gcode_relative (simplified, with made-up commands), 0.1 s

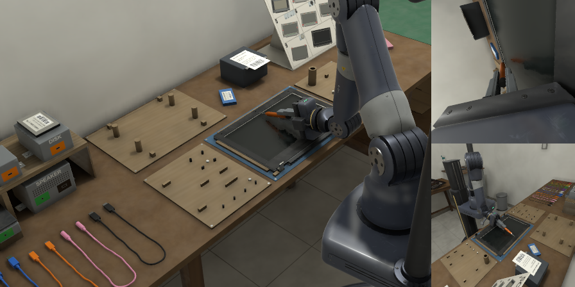R 473 -175 847, 94 -14 -33, -32 5 -95, 13. Camera -263 1010 1816, 51 -61 -60, -80 -60 -7

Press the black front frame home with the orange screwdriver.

G91 G1 X-0.2 Y0.0 Z-2.2 A0.0 B0.0 C0.0 S0.0
